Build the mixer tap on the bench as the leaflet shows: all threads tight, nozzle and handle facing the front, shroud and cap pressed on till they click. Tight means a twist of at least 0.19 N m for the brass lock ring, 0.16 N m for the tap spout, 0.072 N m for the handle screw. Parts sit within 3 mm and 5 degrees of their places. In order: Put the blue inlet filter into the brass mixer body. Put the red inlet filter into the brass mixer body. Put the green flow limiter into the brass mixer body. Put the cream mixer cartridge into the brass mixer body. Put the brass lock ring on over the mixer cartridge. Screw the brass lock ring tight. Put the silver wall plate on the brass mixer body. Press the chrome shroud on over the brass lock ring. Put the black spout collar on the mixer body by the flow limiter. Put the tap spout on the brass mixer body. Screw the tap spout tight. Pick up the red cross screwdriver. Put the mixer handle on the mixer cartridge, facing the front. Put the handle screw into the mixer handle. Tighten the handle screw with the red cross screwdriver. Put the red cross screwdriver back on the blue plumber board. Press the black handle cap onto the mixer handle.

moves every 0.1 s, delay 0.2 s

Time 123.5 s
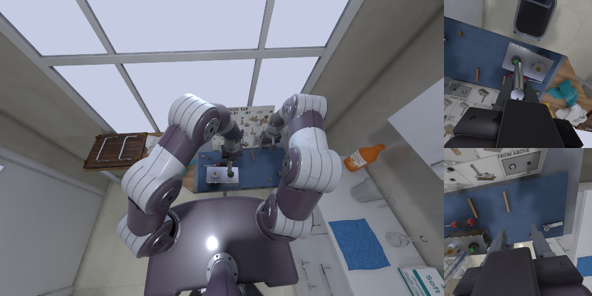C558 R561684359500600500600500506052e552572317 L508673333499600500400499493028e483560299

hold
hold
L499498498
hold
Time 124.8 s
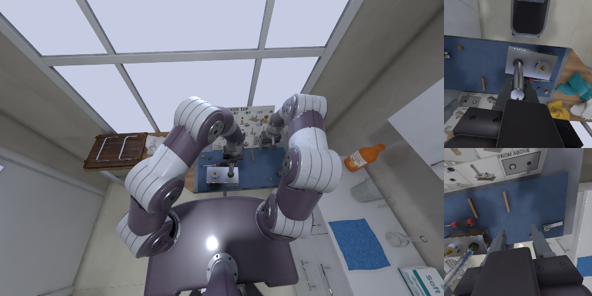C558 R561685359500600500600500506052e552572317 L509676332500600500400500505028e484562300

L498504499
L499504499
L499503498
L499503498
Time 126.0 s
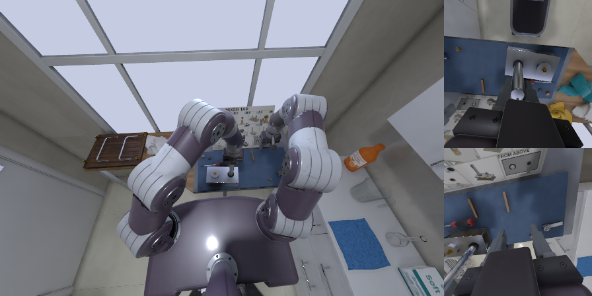C558 R561685360500600500600500506052e552572317 L509679332500600500400500505027e485564301

L499500500
L499501501
L499501501500503500500
L499501500500506500500
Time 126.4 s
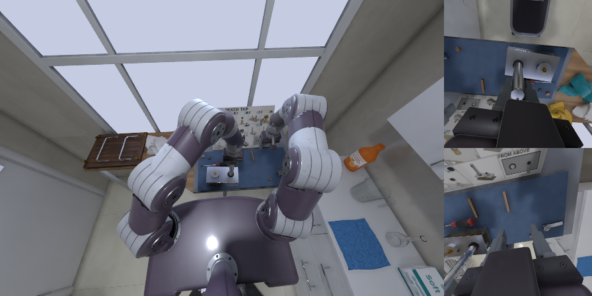C558 R561684360500600501600500506052e552572318 L509679333500600500400500505027e485565301

L499499501
L499497501499502500500
hold
L499497500
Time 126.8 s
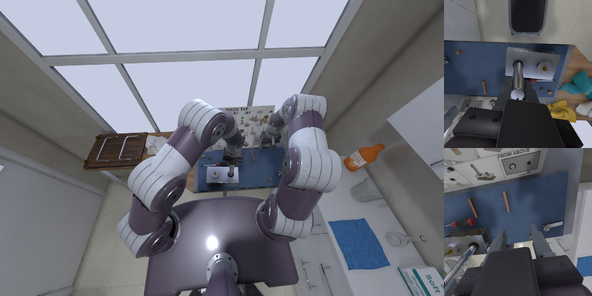C558 R561684360500600500600500506052e552572318 L509679333500600500401500510027e485564301

hold
hold
L499498500500511500500
L500499500500521500500
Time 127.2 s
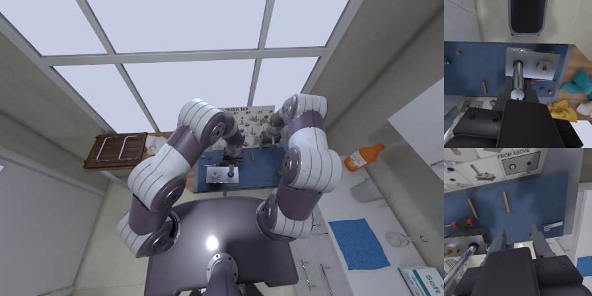C558 R561684360500600500600500506052e552572317 L509679332500600500401500511027e485564301

L500499500500515500500
hold
hold
L500499499500500500500
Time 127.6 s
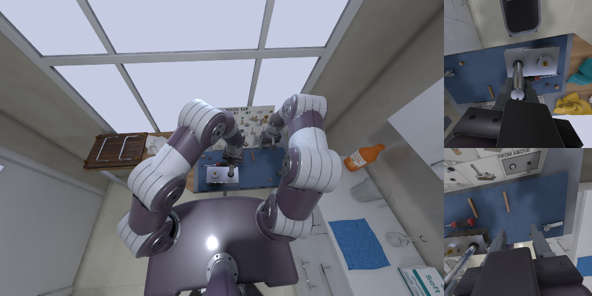C558 R561684360500600500600500506052e552572318 L510679332500600501405500530027e486564301

hold
hold
hold
L499499500500500500532
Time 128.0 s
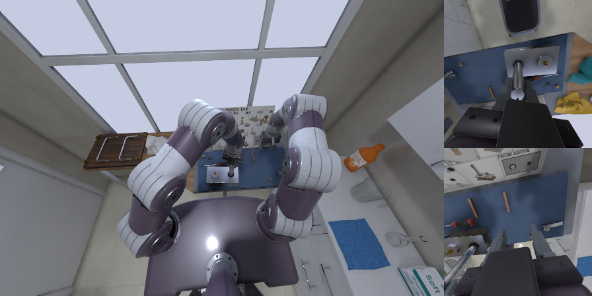C558 R561685360500600500600500506052e552572317 L510679332500600501405500530027e486564301

hold
hold
hold
L499499498500499500500
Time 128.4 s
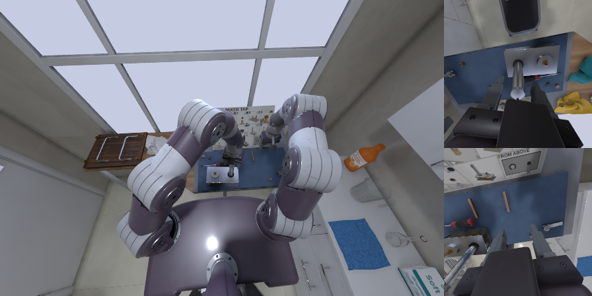C558 R561685359500600500600500506052e552572317 L509679332500600501405500530059e485564301

L499499498499482500500
L499499500499461500500
L499500500500451500500
L499500499500449500500
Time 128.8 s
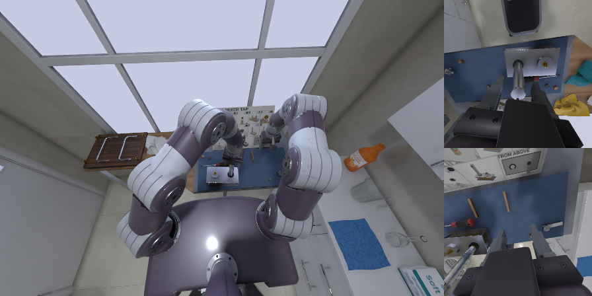C558 R561684359500600500600500506052e552572317 L509679332500600500401500511059e485565301

L499499498500449500500
L499498499500448500500
L499499499500448501500
L499499498500449501500
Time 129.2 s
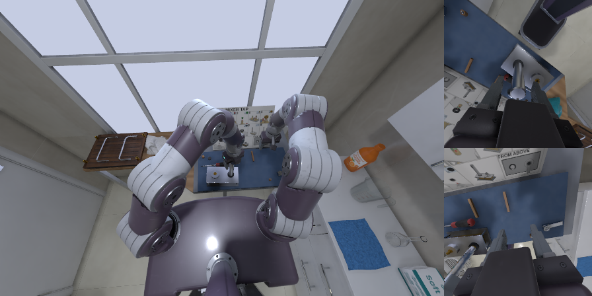C558 R561685359500600500600500506052e552572317 L509680332500600500423500436059e485564301

L500499498500449500500
L499499499500448500500
L499499499500449501500
L499499498500449500500
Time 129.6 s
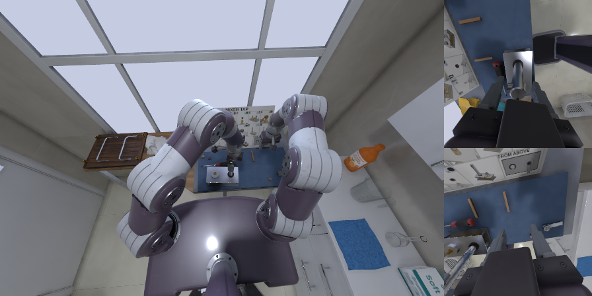C558 R561685359500600500600500506052e552572317 L509679332500600500492500400059e485564301

L499500498500448500500
L499500499500448500500
L499499499500449500500
L499499498500450500500
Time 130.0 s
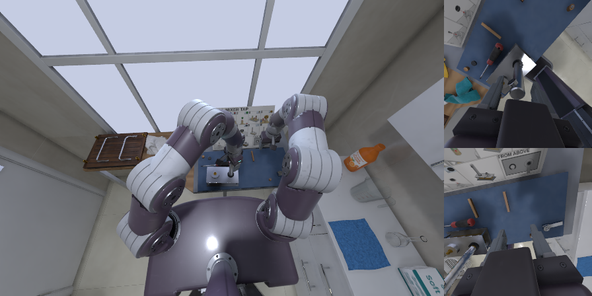C558 R561685359500600500600500506052e552572317 L509680332500600500566500425059e485565301

L499499498500466500500
L499499499500487500500
hold
L499499499500501500460
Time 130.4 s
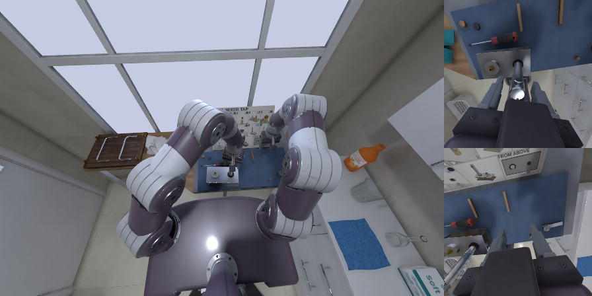C558 R561685359500600500600500506052e552572317 L509679332500600500597500476059e485564300

L499499498500501500460
L499499498500500500474
hold
L499499498500502500500
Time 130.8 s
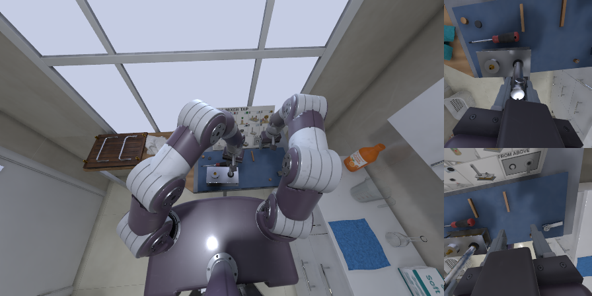C558 R561685359500600500600500506052e552572317 L509679332500600500597500476028e485564300

L499500499500519500500
L499500499500541500500
L499500498500552499500
L499500498500553499500
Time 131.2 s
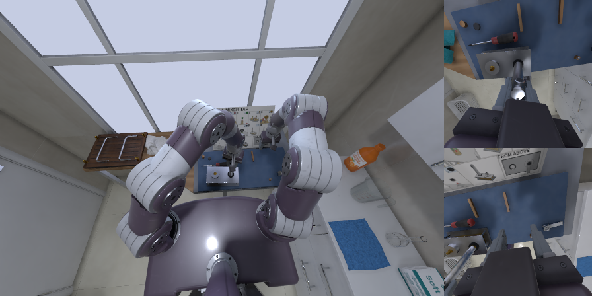C558 R561685359500600500600500506052e552572317 L509679332500600500590500456028e485565300

L499500498500553499500
L499500498500554499500
L500500498500554499500
L500500498500554499500
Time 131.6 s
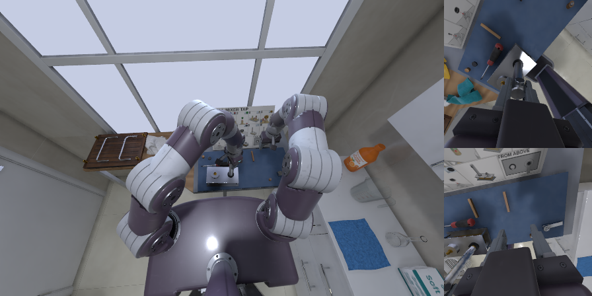C558 R561685359500600500600500506052e552572317 L509679332500600500528500404028e485565300

L499500498500554499500
L499500498499554499500
L499500498499554499500
L499499498500554499500
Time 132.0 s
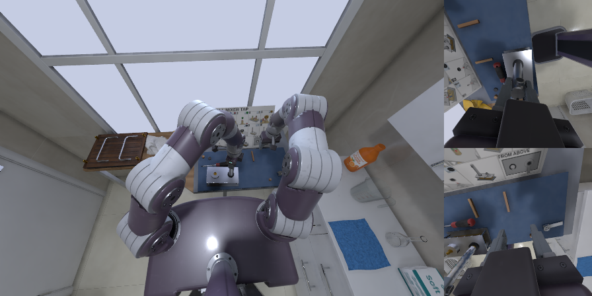C558 R561685359500600500600500506052e552572317 L509680332500600500447500415028e485565300

L499499498500554499500
L499499498500553499500
L499499498500544499500
L499499498499533499532
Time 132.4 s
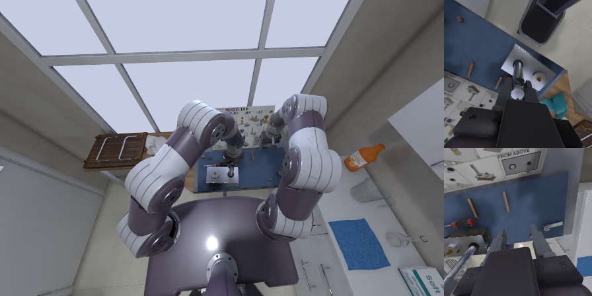C558 R561685359500600500600500506052e552572317 L509680332500600500402500482028e485565300

L499499498499519499500
hold
hold
L500500499500498500500
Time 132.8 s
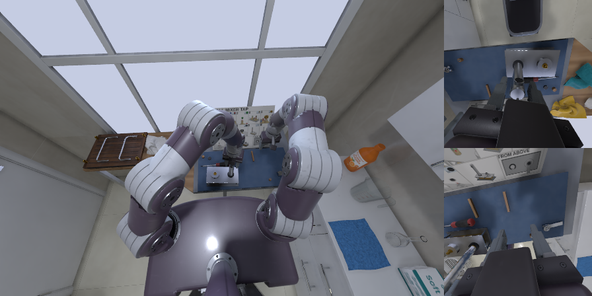C558 R561684359500600500600500506052e552572317 L509680332500600500403500524059e485565300

L500500499500482500500
L499499499500461500500
L499499499500451500500
L499499499500449501500
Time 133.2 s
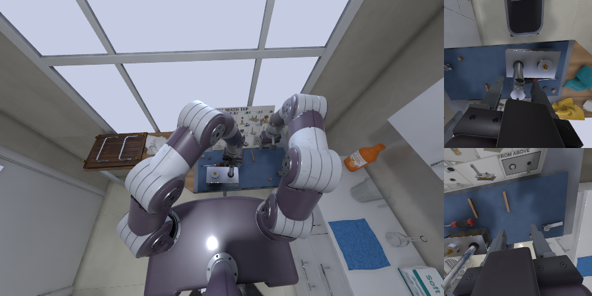C558 R561685359500600500600500506052e552572317 L509680332500600500400500504060e485565300

L499499499500449501500
L499499499500449500500
L499499499500448500500
L499499498500448501500
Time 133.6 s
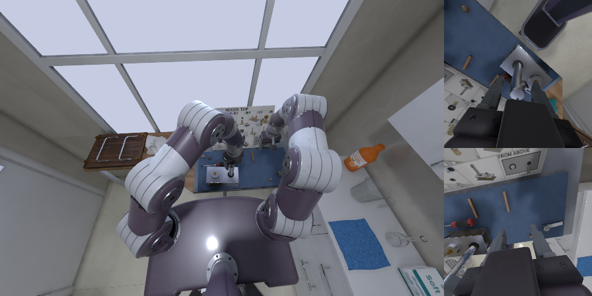C558 R561685359500600500600500506052e552572317 L509680332500600500427500432060e485565300

L499499498500449501500
L499499499500449500500
L499499499500449500500
L499499499500449500500
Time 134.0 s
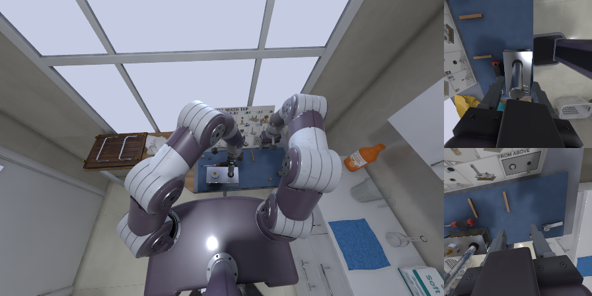C558 R561685359500600500600500506052e552572317 L509680332500600500498500400060e485565300

L499499499500449500500
L499499498500449500500
L499499498500448500500
L499500499500450500500
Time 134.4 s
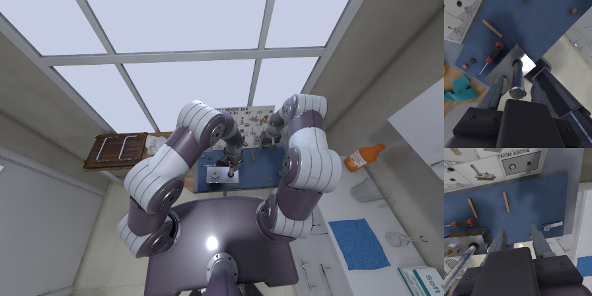C558 R561685359500600500600500506052e552572317 L509680332500600500570500429060e485565300

L499500499500467500500
L499499499500488500500
L499499499500498500500
L499499499500500500460
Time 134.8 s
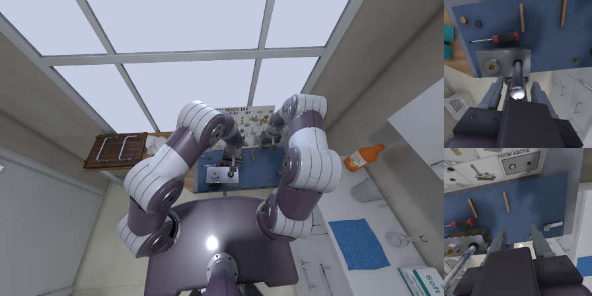C558 R561685359500600500600500506052e552572317 L509680332500600500598500481060e485565300

L499499498500500500460
L499499498500500500464
hold
L499499499500502500500
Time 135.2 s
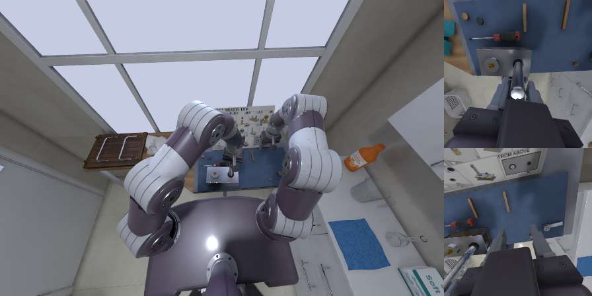C558 R561685359500600500600500506052e552572317 L509680332500600500598500481028e485565300

L499499499500519500500
L499499499500540500500
Re500501500 L500499499500550500500e502499503
L500499498500552499500
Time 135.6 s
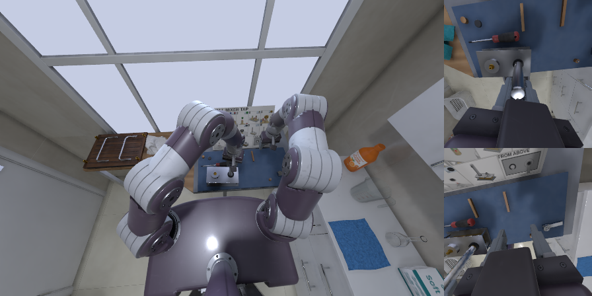C558 R561685359500600500600500506052e552572317 L509680332500600500592500461027e485565300

L500499498500552499500
L500499498500553499500
L500499498500553499500
L500499498500553499500
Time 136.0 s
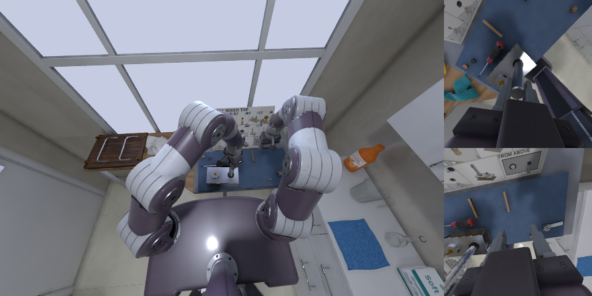C558 R561686359500600500600500506052e552573317 L509681332499600500536500407027e486566300

L500499498500552499500
L500499497500552499500
L500499497499553499500
L500499497499553499500
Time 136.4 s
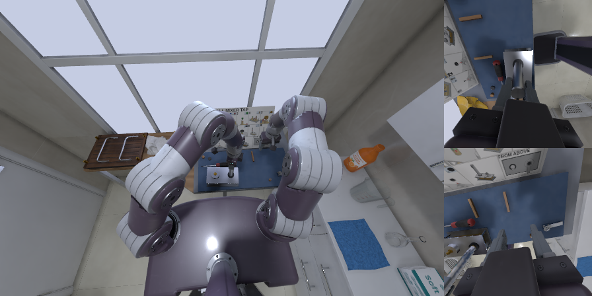C558 R561686359500600500600500506052e552573316 L509681332499600501456500410027e486566300

L500499496500552499500
L500499496500553499500
L500499497499553499500
L499499497499551499500
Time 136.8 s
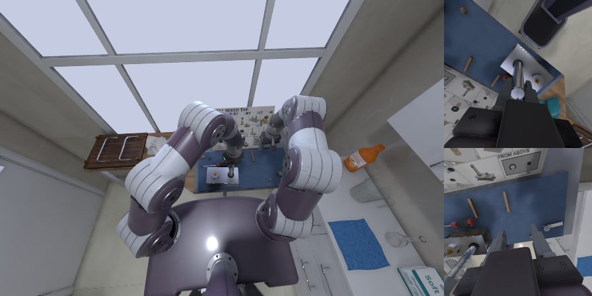C558 R561686359500600500600500506052e552573316 L509681332500600501404500470027e486566300

L499499496500534499500
L499499496500513499500
hold
hold
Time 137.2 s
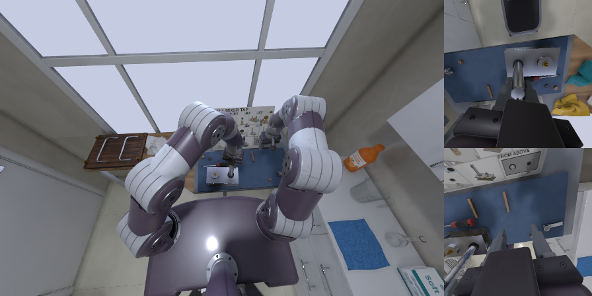C558 R561686359500600500600500506052e552573316 L509681332500600501405499531027e485566300

L499499498500500500500
hold
hold
hold
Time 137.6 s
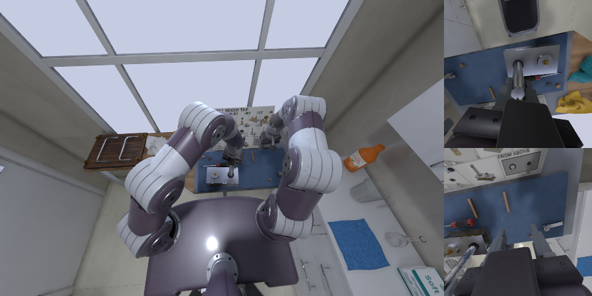C558 R561686359500600500600500506052e552573316 L510681332499600500405499532027e485566300

L499499499500500500500
hold
hold
hold
hold
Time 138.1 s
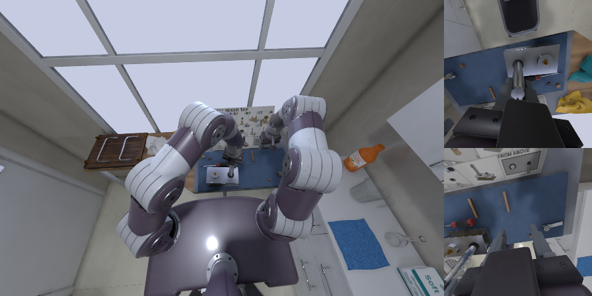C558 R561685359500600500600500506052e552573317 L509681332499600500405499533027e485566301

L499499498500500500532
hold
L499499499
hold
L499499498500489499500
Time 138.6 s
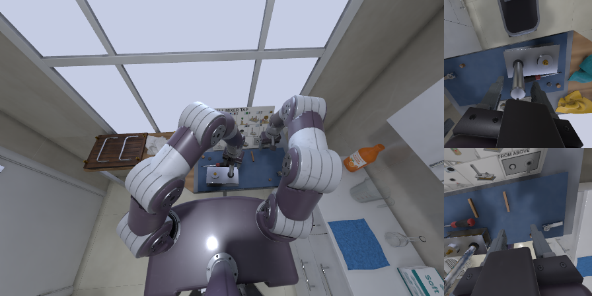C558 R561686359500600500600500506052e552573317 L509681332499600500406499533059e485566300

L499499497500468499500
L498499497500454500500
L498500498500450501500
L499500498500449501500
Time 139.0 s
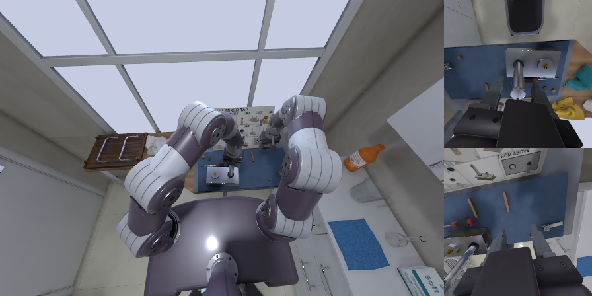C558 R561686359500600500600500506052e552573317 L509681332500600500400500501059e485566300

L500499499500449500500
L499499499500450500500
L499499499500450500500
L499499499500450500500
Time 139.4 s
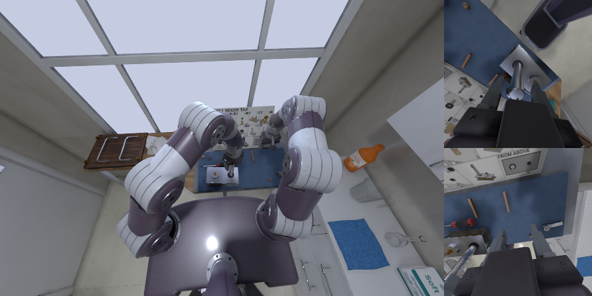C558 R561686359500600500600500506052e552573317 L509681332500600500429500429059e485566300

L499499499500450500500
L499499499500449500500
L499499499500449500500
L499499499500450500500
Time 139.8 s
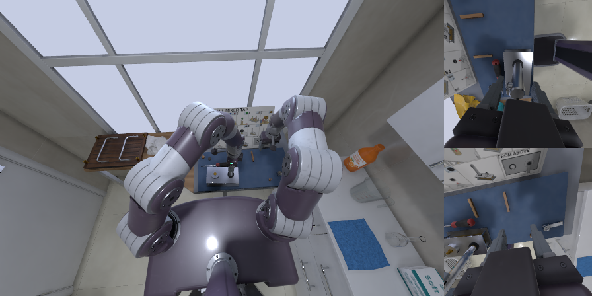C558 R561686359500600500600500506052e552573317 L509681332500600500499500400059e485566300

L499499499500450500500
L499499499499450500500
L499500499499450500500
L499500499500459500500
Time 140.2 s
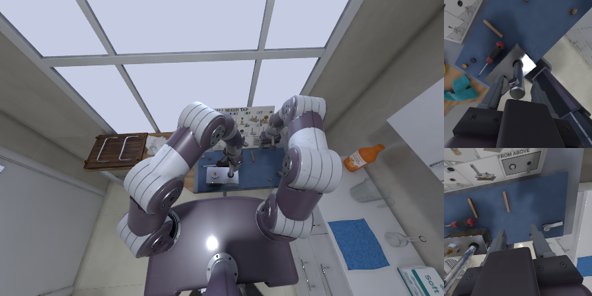C558 R561686359500600500600500506052e552573317 L509681332500600500570500429059e485566300

L499499499500480500500
L499499499500495500500
L499499499
L499499498501501500460
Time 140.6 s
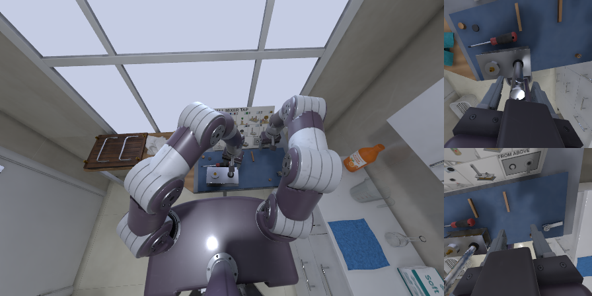C558 R561686359500600500600500506052e552573317 L509681332500600500595500469059e485566301

L499499498501501500460
L499499499500500500474
hold
L499499499500511500500
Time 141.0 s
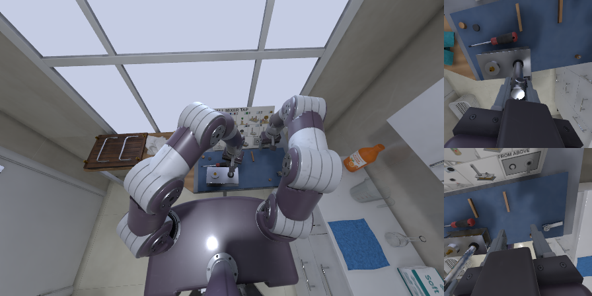C558 R561686359500600500600500506052e552573317 L509681332500600500595500469027e485566300

L499499499500533500500
L499499499500548500500
L500499499500553500500
L500499499500554499500
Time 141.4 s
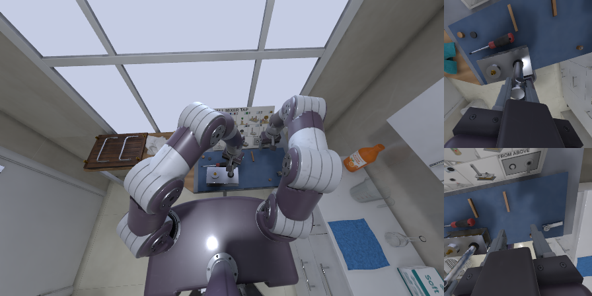C558 R561686359500600500600500506052e552573317 L509681332500600500579500439027e485566300

L500499499500554499500
L500499498500554499500
L500499498500553499500
L500499498500554499500
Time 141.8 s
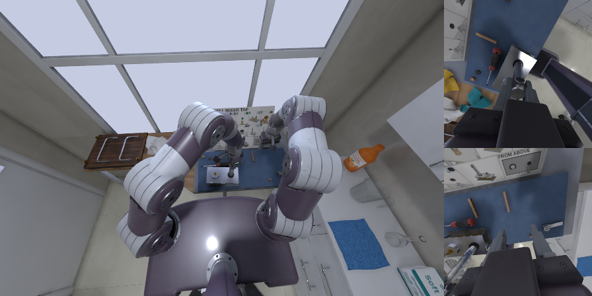C558 R561686359500600500600500506052e552573317 L509681332500600500508500400027e485566300

L500499498500554499500
L500499498500554499500
L500499498500554499500
L500499498500554499500
